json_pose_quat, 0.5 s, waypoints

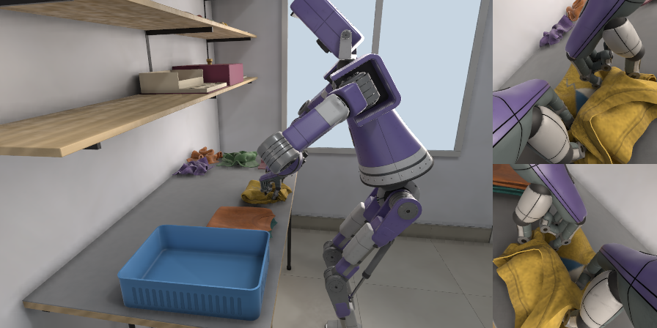R 343 -85 21, 4 2 -100, 89 45 4, 11, tips 15 28 124, 16 63 124, 7 44 71, -10 40 65. L 348 14 20, 3 -2 -100, -87 49 -4, 4, tips 15 -33 123, 16 -60 124, 7 -43 66, -10 -41 59. Base. Camera 191 1211 569, 20 -93 -32, -98 -20 -3
{"right": {"position": [0.343, -0.085, 0.021], "rotation": [0.010, 0.525, 0.851, 0.017], "gripper": 0.011, "thumb": [0.015, 0.028, 0.124], "index": [0.016, 0.063, 0.124], "middle": [0.007, 0.044, 0.071], "ring": [-0.010, 0.040, 0.065]}, "left": {"position": [0.348, 0.014, 0.020], "rotation": [0.008, -0.503, 0.864, -0.016], "gripper": 0.004, "thumb": [0.015, -0.033, 0.123], "index": [0.016, -0.060, 0.124], "middle": [0.007, -0.043, 0.066], "ring": [-0.010, -0.041, 0.059]}, "base": [0.000, 0.000, 0.000]}

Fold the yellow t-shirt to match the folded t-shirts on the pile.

{"right": {"position": [0.344, -0.087, 0.019], "rotation": [0.009, 0.525, 0.851, 0.013], "gripper": 0.009, "thumb": [0.016, 0.033, 0.123], "index": [0.017, 0.062, 0.124], "middle": [0.007, 0.043, 0.073]}, "left": {"position": [0.348, 0.016, 0.019], "rotation": [0.009, -0.502, 0.865, -0.014], "gripper": 0.007, "thumb": [0.015, -0.031, 0.124], "index": [0.015, -0.063, 0.125], "middle": [0.007, -0.044, 0.069], "ring": [-0.010, -0.041, 0.062]}}
